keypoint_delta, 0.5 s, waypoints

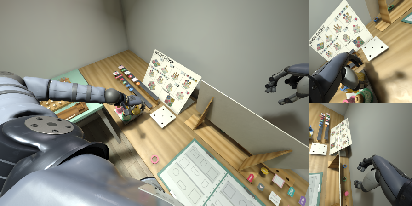R 388 284 254, 1 100 0, -8 0 100, 35, tips 15 22 124, 24 72 125, 7 71 125, -10 40 66, -22 39 60. L -103 603 408, -1 100 0, -78 0 -62, 53, tips 15 -13 124, 24 -81 126, 6 -81 126, -10 -41 66, -21 -40 59. Base. Head 30 52. Camera 727, 0 79 61, 100 0 0

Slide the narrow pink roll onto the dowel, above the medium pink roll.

R500500499501500505501500496t500500500i500500500r500500500l500501500 L539511401487500554517500445i500500500r500500499l500500500 B500500499 E499500
